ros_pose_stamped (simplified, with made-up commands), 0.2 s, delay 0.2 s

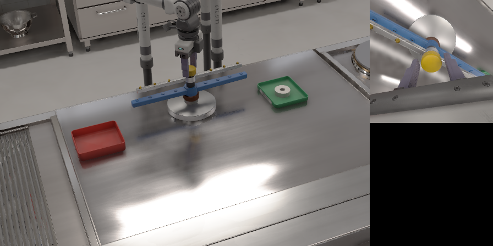R 703 -36 153, -1 0 -100, -84 54 0, 50. Camera 2325 -223 1152, -80 8 -60, 13 99 -4
pose: {position: {x: 0.7034, y: -0.0363, z: 0.1533}, orientation: {x: 0.480, y: -0.877, z: 0.000, w: 0.004}}
gripper: {position: 0.0504}

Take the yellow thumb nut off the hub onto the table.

pose: {position: {x: 0.7036, y: -0.0366, z: 0.1531}, orientation: {x: 0.481, y: -0.877, z: -0.001, w: 0.005}}
gripper: {position: 0.0264}
